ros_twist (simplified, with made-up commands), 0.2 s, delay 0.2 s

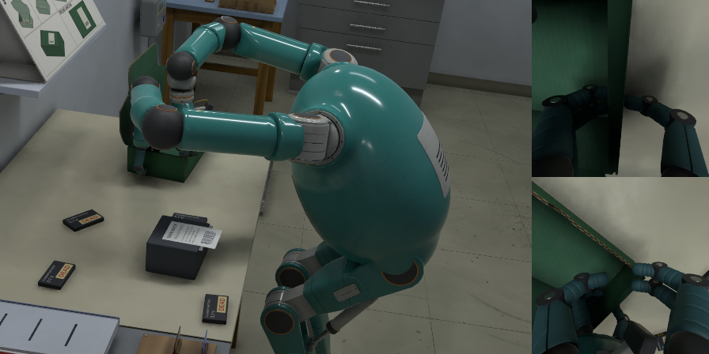R 426 91 70, -8 2 -100, -68 73 7, 28, tips 0 -24 130, 12 23 130, -12 21 129. L 515 117 12, 0 -10 -99, -1 99 -10, 9, tips 0 12 128, 12 -13 131, -12 -13 130. Base. Camera -104 1819 972, 15 -87 -46, -97 -23 11

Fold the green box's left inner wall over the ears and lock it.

right_twist: {linear: {x: 0.000, y: 0.000, z: 0.000}, angular: {x: 0.00, y: 0.00, z: 0.00}}
right_gripper: {position: 0.039}
right_thumb: {thumb_x: 0.000, thumb_y: 0.000, thumb_z: 0.000}
right_index: {index_x: 0.000, index_y: 0.000, index_z: 0.000}
right_middle: {middle_x: 0.000, middle_y: 0.006, middle_z: 0.002}
left_twist: {linear: {x: 0.000, y: 0.000, z: 0.000}, angular: {x: 0.00, y: 0.00, z: 0.00}}
left_gripper: {position: 0.007}
left_thumb: {thumb_x: 0.000, thumb_y: 0.000, thumb_z: 0.000}
left_index: {index_x: 0.000, index_y: 0.000, index_z: 0.000}
left_middle: {middle_x: 0.000, middle_y: 0.000, middle_z: 0.000}
cmd_vel: {linear: {x: 0.000, y: 0.000}, angular: {z: 0.00}}
